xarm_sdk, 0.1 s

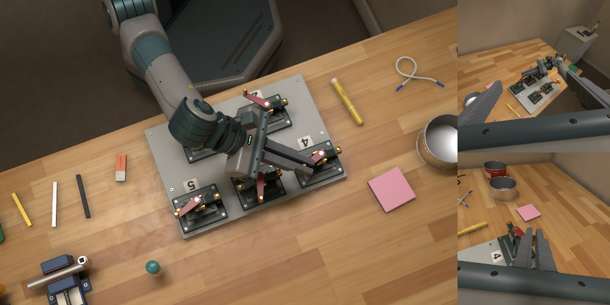R 621 -447 935, 78 32 -54, 38 -93 0, 7. L 599 -53 1322, 0 -89 -45, -89 -21 41, 128. Camera 673 -768 2064, -17 22 -96, 83 55 -2
right.set_servo_cartesian([620.6, -446.9, 934.7, 180.0, -57.2, 22.0])
right.set_gripper_position(45)
left.set_servo_cartesian([598.6, -53.2, 1321.8, 137.4, -52.5, -40.5])
left.set_gripper_position(850)

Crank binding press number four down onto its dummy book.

right.set_servo_cartesian([585.8, -408.9, 933.6, 179.8, -57.0, 22.1])
right.set_gripper_position(0)
left.set_servo_cartesian([598.9, -52.5, 1321.8, 137.4, -52.5, -40.5])
